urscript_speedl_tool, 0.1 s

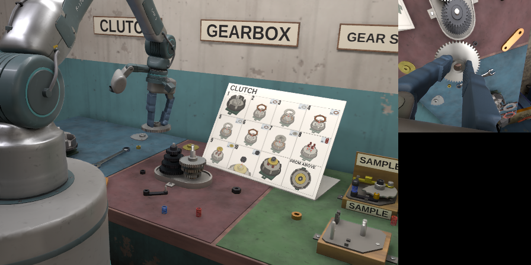R -144 342 1216, -11 99 -3, -90 -11 -42, 26. Base. Camera 497, 1 29 96, 100 -2 0

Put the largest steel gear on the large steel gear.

speedl(in_tool([0.293, -0.073, -0.010, 0.03, 0.12, -0.95]), a=5)
rq_move(255)
set_base([0.000, 0.000, 0.00])
